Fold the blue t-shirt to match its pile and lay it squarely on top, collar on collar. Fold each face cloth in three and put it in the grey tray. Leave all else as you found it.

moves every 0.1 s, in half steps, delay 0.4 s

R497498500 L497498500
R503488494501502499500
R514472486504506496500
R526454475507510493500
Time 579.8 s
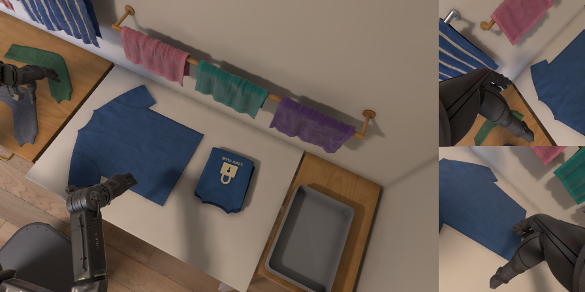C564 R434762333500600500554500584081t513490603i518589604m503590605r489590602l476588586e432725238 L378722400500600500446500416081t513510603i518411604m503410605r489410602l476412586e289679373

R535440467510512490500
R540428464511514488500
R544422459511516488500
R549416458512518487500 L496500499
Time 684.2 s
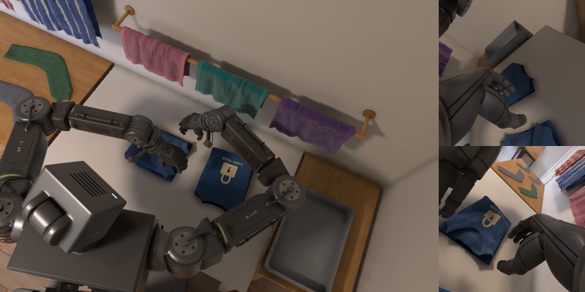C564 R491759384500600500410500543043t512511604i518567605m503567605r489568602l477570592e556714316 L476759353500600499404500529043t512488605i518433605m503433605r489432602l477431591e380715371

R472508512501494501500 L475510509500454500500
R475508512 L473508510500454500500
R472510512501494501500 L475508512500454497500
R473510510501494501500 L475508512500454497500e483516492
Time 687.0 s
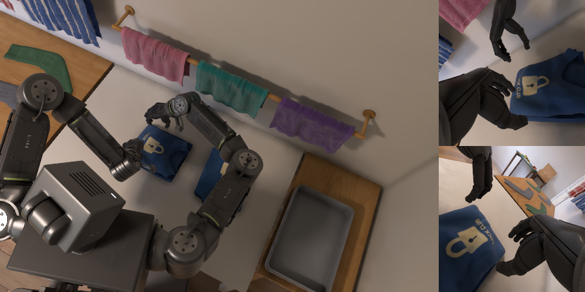C564 R460771401493600501402492520047t513509604i518569605m503570605r489569602l476571592e530724339 L446771368500600508507508401047t513491605i518431605m503431605r489431602l476429591e398681368

R482522505501496501500 L481522517501466501500e517514500
R483524500500496503500 L483526520503472503500e513522504
R483526500500496503500 L483526523503474503500e509524505
R483526500500496503500 L483526523504474501500e510524504
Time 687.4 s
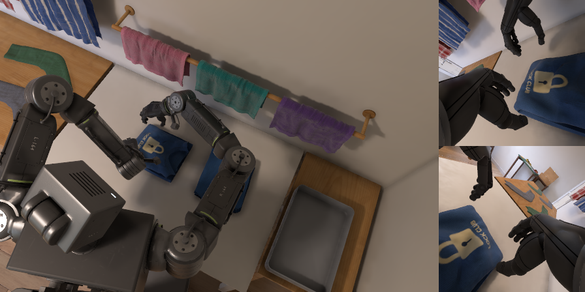C564 R455773403491600501402491516048t512509604i518570605m503570605r489570602l476571592e525725341 L442773371497600508534508406048t513491605i518430605m503430605r489430602l476429591e404678366

R483528500503496503500 L483528523503472500500e506526506
R484528499503496503500 L485528522503472500500e506528506
R484526499500496503500 L485526522501474501500e507526504
L489518514501482501500
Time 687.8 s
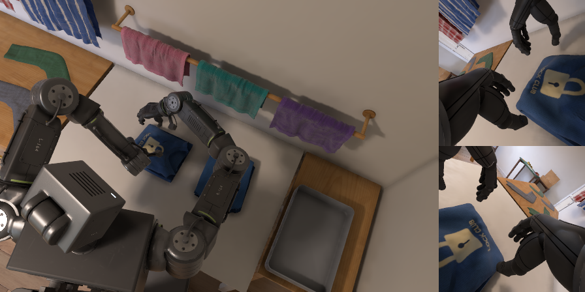C564 R452777404490599501401490514048t512509604i518570605m503570605r489570602l476571592e522728342 L439777374495599509551510415048t513491605i518430605m503430605r489430602l476429591e406681367

R493508499
hold
hold
hold
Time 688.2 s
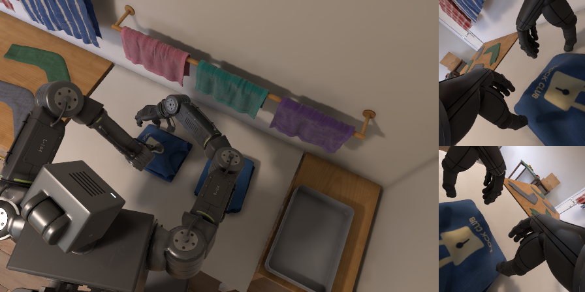C564 R449782404488599501401488511048t512509604i518570605m503570605r489570602l476571592e518731343 L436782379493599509565511425048t513491605i518430605m503430605r489430602l476429591e408685367

R500498497
hold
hold
L500498500
hold
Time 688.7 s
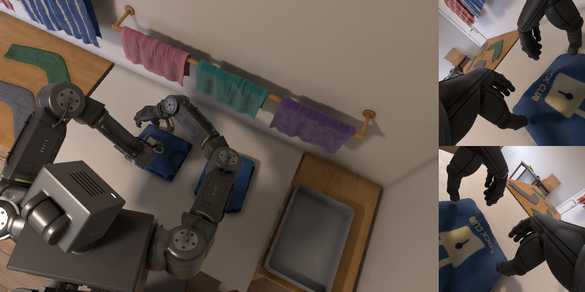C564 R449784404488599501401488511048t512509604i518570605m503570605r489570602l476571592e517731343 L436784380492599509568512427048t513491605i518430605m503430605r489430602l476429591e408686367

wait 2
L500500497
R497504497501500496500 L499504499499500499500
R497508497501500493500 L497508500496500496500
R496510496500500492500 L496512502494500494500
R496512496500500492500 L496512502493500493500
R496512496498500490500 L497514500493500493500
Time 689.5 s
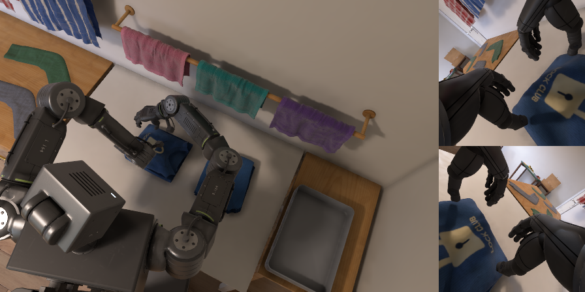C564 R449784404488599501401488511048t512509604i518570605m503570605r489570602l476571592e517731343 L436784380492599509568512427048t513491605i518430605m503430605r489430602l476429591e408686367

R498514496500500489500 L497512500493500493500
R498512496500500489500 L497512500493500493500
R496512496501500490500 L497512500493500493500
R496512496500500492500 L497514500493500493500
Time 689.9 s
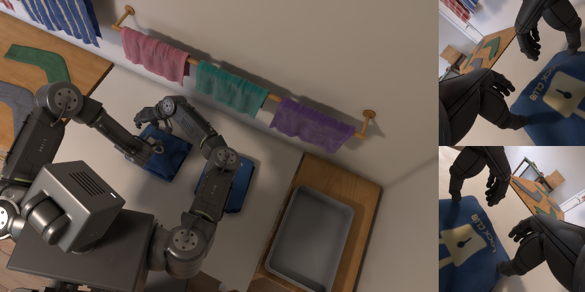C564 R448786404493600501401493511048t512509604i518570605m503570605r489570602l476571592e516731343 L435786380495600505568507427048t513491605i518430605m503430605r489430602l476429591e406687368

R496512496498500490500 L497514503494500494500
R498512496500500492500 L499514501494502494500
R498512496500500494500 L499512501
R497512497500500497500 L499512499
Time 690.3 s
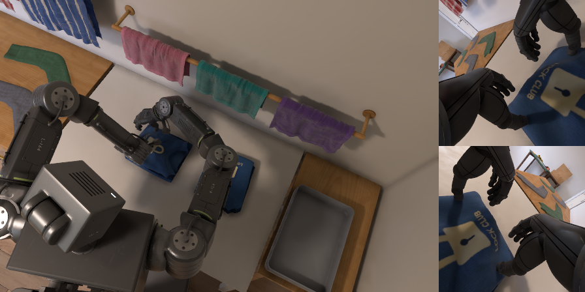C564 R448788404499600501401499511048t512509604i518570605m503570605r489570602l476571592e514730344 L435788380499600501568501427048t513491605i518430605m503430605r489430602l476429591e403689369

R497512497 L499512499499500499500
R499512499500500497500 L500512497e490520504
R500512497 L499512499e486526506
R500512497 L499512499e483526506
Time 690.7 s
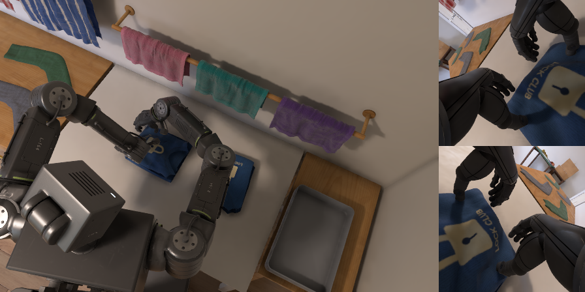C564 R448791403503600500401503511048t512509604i518570605m503570605r489570602l476571592e513730345 L435791381502600497568497426048t513491605i518430605m503430605r489430602l476429591e401690370

R500512497 L499512499499500499500e494522503
R500510497 L500510497e499514501
Le496508502
hold
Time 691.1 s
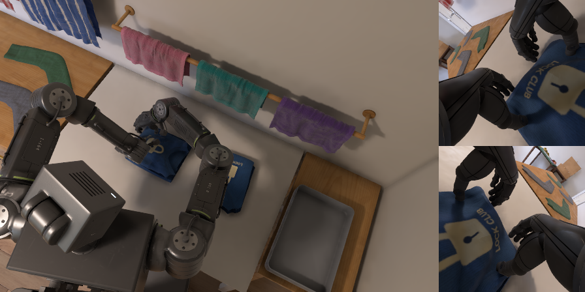C564 R448793403505600500401505511048t512509604i518570605m503570605r489570602l476571592e511731345 L435793381503600497568496426048t513491605i518430605m503430605r489430602l476429591e400693370

hold
Lt499501500
Rt501500500
hold
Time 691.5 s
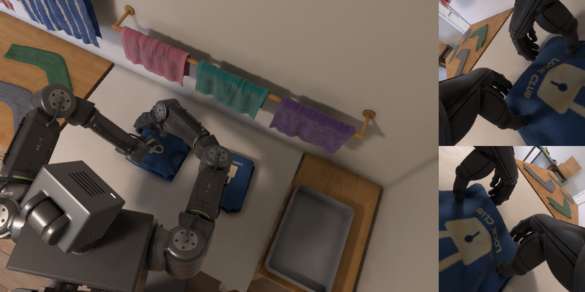C564 R448794403505600500401505511048t512509604i518570605m503570605r489570602l476571592e511732345 L435795381503600496568495427048t513491605i518430605m503430605r489430602l476429591e399696371

R501502499 L499502499
L499504499
R500504497
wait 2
R500504497 L501504499
hold
R500504497500500500500
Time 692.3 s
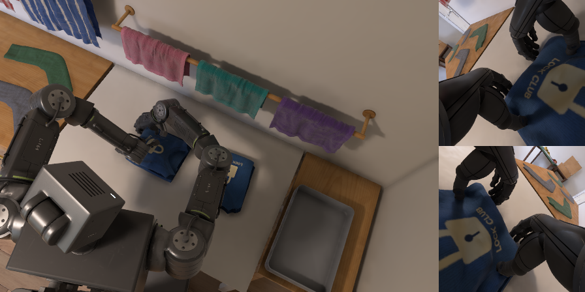C564 R448795404505600500401505511048t513509604i518570605m503570605r489570602l476571592e510732345 L435795381503600496568495427048t512491605i518430605m503430605r489430602l476429591e398696371

Lt501500500
R501504499r500498500l501498500 Lt501498500i500501500m500502500r500501500l500501500
Rt501507500i500497500m500498500r500494500l501494500 L500504497t501495500i500503500r500506500l500506500
R503504497t501514499i500493500m500496500 L501504496t500498500i500502500m500502500r500502500l500503500
R503504497t502524496i499488499m500493499 Lt501493500i500503500m500502500r500505500l500504500
R503504497t503532491i499484497m500490498r500497500l500497500 L501504496t501483498i500508499m500505499r500504500l500503500
R503504497t502524493i500487497m500491498r500494500l500495500 L501504496t502472493i500514497m500508498
R501504499t501511497m500494499r500493500l500494500 Lt503468490i500516497m501510498r500504500l500504500
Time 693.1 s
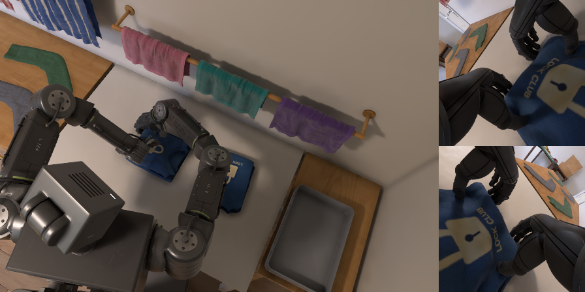C564 R448795403506600500401506511045t513510604i518568605m503569605r489566602l477567592e510732345 L435795380504600496568494427045t512490604i518432605m503432605r489433602l476432591e398696371

R503502497t500500501i500497500m500498500r500496500l500497500 L500504497t502479493m501508499r500506500l500506500
R503504497t499491503i500502501m500501501r501500500l500501500 L501502496t501492498m500505500r500506500l501506500
R506504497t498485504i500505501m500503501r500503500l500503500 L501502496t500500501i500503500m500502500r500503500l501503500
Ri500503501m500501501r500501500l500501500 L503504494t499509504i500499501m500500501r501500500l500499500
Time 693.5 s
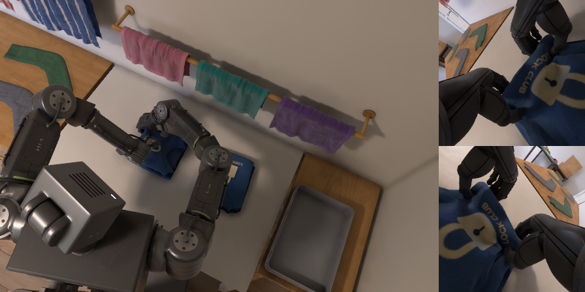C564 R449795403505600500401505511011t514534600i517556604m503559604r489562602l477563592e511732345 L436795380504600496568494427027t513478603i518440604m503437604r489437602l476435591e399696371

R507504498t498486504 Lt498515504i500497501m500498501r500498500l500497500
R507504498t499492502i500498500m500498500r500497500l500498500 L504504496t498514504i500498501m500500501r500500499l500499500
R507506498t500500501m500499500r500494500l500495500 L504506496t498513503r500501500
R507506498t501509498i500494499m500498500l500495500 L504506496t499507502i500502500m500502500r500503500l500502500
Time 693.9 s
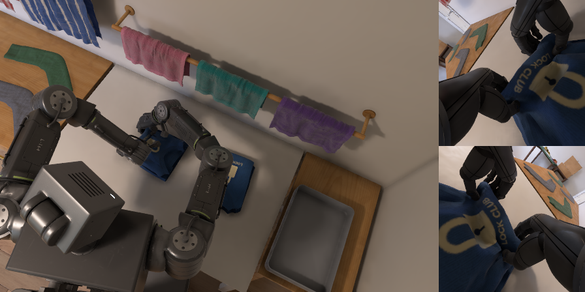C564 R449795403505600500401505511019t514528602i518560605m503560605r489561602l477562592e511732344 L436795380503600496568495427010t515466600i518444604m504443604r489442602l477441591e399697371

R508506497t501517495i500490498m500496499 L504506493t500501501r500506500l500506500
Rt502524490i500486496m500493498r500498500l500498500 L504504493t501491498i499507498m500503499
R504504498t503523489i499486495m500493497r500498500l500498500 L504504493t502482494i499512497m500506498
Ri499486495m500494498r500497500l500497500 L503506494t503477490i499516495m500508497r500502500
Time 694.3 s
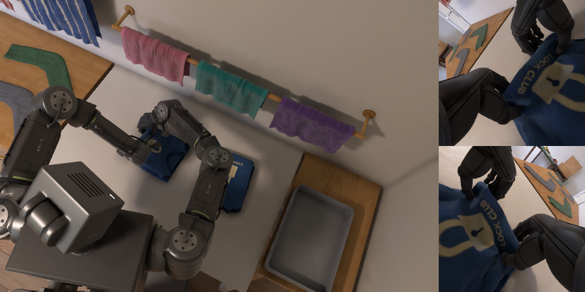C564 R449795403505600500401505511022t513525604i517559605m503559605r489558602l477560592e511732344 L436795379503600496568495427019t513473603i518441605m504442605r490441602l477440591e400697371

R504504498t502520490m500494498 L501506496t503478489i500515495m500508497r500503500l500502500
R504504498i500485495m501494498r500497500l500498500 L501504496t502480490i500514495m500507498l500502500
R504504498t503520490m501493498 L501504496i500515495r500504500l500502500
R506504500t503520490i500484495r500497499l500498500 L503504494t502480490i499515495m500507498l500502500
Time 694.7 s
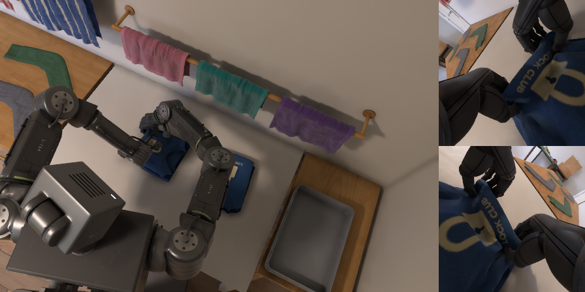C564 R451795403505600500401505511007t514535601i517555604m503555604r489554602l477555592e512732344 L437795378503600496568495426008t514467601i517446605m504445604r490446602l477445591e400697371

R507504498t502521490m500492498 Li499516495m500508498r500504499l500502500
R507506498i499483494 L503506494i499516494r500504499l500502500
R507506498t502521489i498482494r501497500l500499500 L503506494t502479489i499517494m501508497l500502500
R507506498m500491497r501496500l500499500 L504504493m501508497r500504499
R508504497 L506504494
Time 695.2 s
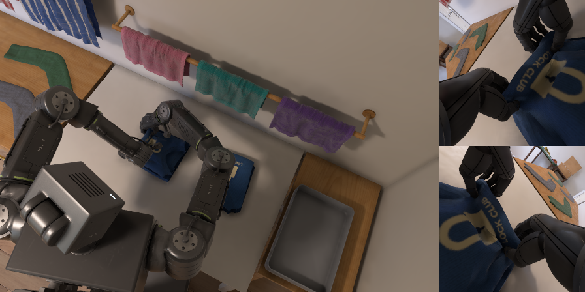C564 R451795403505600500401505511006t514536601i518555605m504554604r489553603l477553592e513732344 L437795378503600496568495427005t515464601i518447605m503447604r489448603l477448591e401697371

Rl500499500 L506506494i499518494m500509497l500501500
R507506498t502522489i500481494r500497499
Rt502522488 Li499518493
Ri499481493m501491497r500497499l500499500 L501504496t502478489i499519493r501504500l500501500
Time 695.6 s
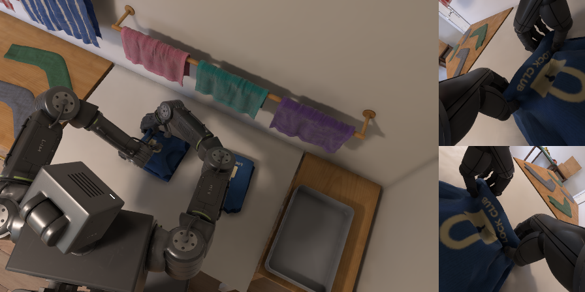C564 R452795403505600500401505511006t514536602i518556605m503554605r489552603l477551592e513733344 L438795378503600497568495426004t515464601i518446605m504448605r489449603l477450591e401697371

Lm501509496
Ri498480493 Lt502478488
Lt502478488
R506504500
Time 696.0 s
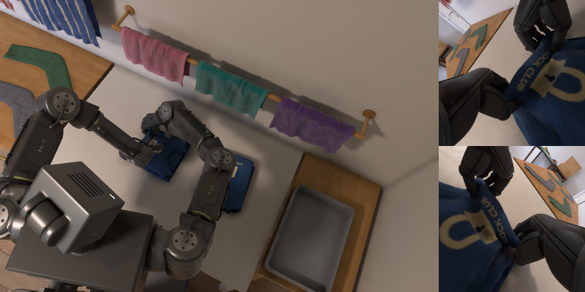C564 R452795403505600500401505511006t515536602i519555606m503554605r489551603l477550592e514733343 L438795377503600497568495426004t515464601i518447605m503448605r489450603l477451591e401697371

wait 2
Rt502523488
R503506500r500497499
hold
Rm500490496r500496499
Rl500499500
R503502500 L500502497
R504492498 L501494496
R504484498 L501484496
R506476497t503523487 L503476497
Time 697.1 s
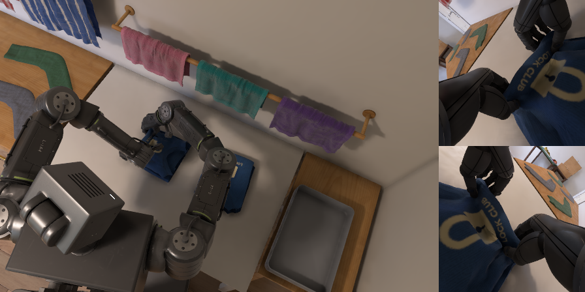C564 R452795403505600500401505511006t514536602i516555606m503553605r489551603l477549592e514733343 L438795377503600497568495426004t515464602i518446606m504448605r489451603l476452591e401697371

R504470496 L501470496t501477487m500509496
R503466494i501480493 L503468494r500503499l500501500
R503466494 L504468496
R504466496t502524487 L504468496
R504466496r501497499 L504468496m500509496e501472496
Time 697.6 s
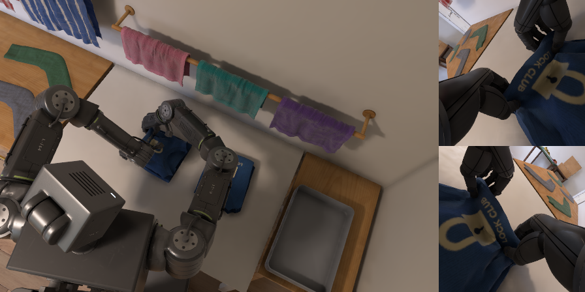C564 R453793403505600500401505511005t514536602i516555606m503553605r489550603l477548592e515732343 L439793377503600496568495426003t515464602i518447606m504449605r489451603l476452591e401696371

R506466494m501490496 L504468496e506468494
R506464494i497480492 L507466496e511462491
R506464494l500499500 L507466496i499519492e513462490
R506464494 L506466494e510464490
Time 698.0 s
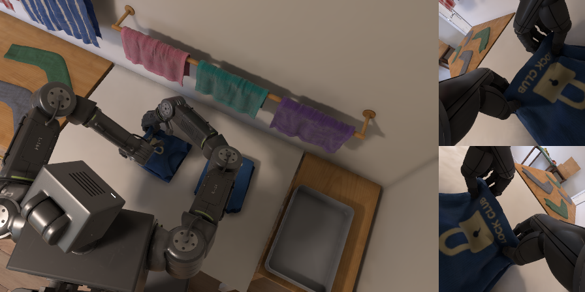C564 R453788402505600500401505511005t515535603i519554606m503552605r489550603l477548592e518729343 L440787377503600496568495426003t515464602i518447606m504449605r489452603l476453591e400692370

R508464494t502525486r500497499 L506464494
R508462494500502500500 L506462494
R508460494 L508462494500502500500
R510460493 L510460493e508462486
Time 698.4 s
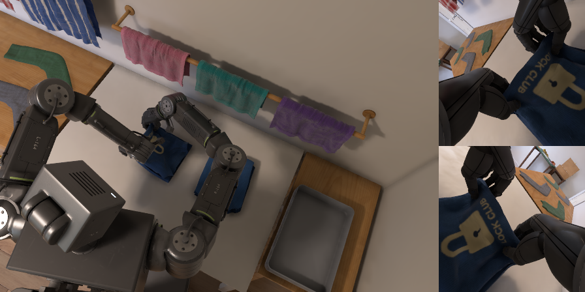C564 R454782401505600500401505511005t515535603i516554606m503552605r489549603l477548592e520726343 L441782377503600496568495426003t515464602i518447606m503449605r489452603l476453591e401686369

R511460491 L510460493e515454481
R513458493500502500500 L511458491500502500500e512456481
R514458491 L511458491e508462483
R515458490500504500500 L511458491500502500500e511460480
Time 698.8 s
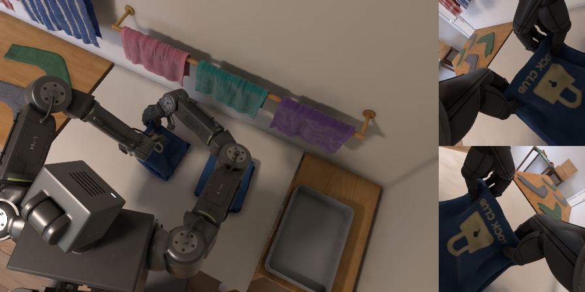C564 R456776401505600500401505511005t515535603i515554606m503552605r489548603l476547592e523724343 L442776376503600496568495426003t515464602i518447606m503449605r489452603l476453591e402681368

R515458490 L511458491500502500500e514458477
R515458490500504500500 L514458491500504500500e509462479
R515460490 L514460491
R515460490500504500500 L514462491500504500500
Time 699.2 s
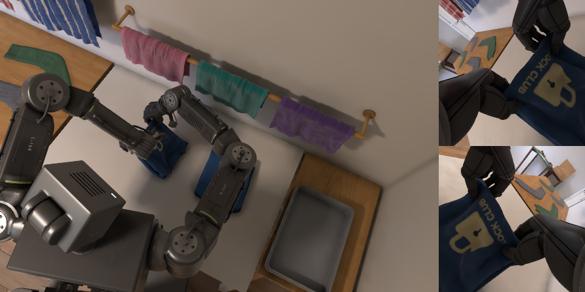C564 R458768399505600500401505512005t515535603i515554606m503552605r489548603l476547592e526720342 L444768375503600496566495425003t515464602i518447606m503449605r489452603l476453591e404673364

R515462490500504500500e517476494 L511462491e505472483
R517462488500506500500 L513464490500504500500e507472481
R520464488500506500500 L513464490500506500500
R522464485500508500500 L514464491500510500500
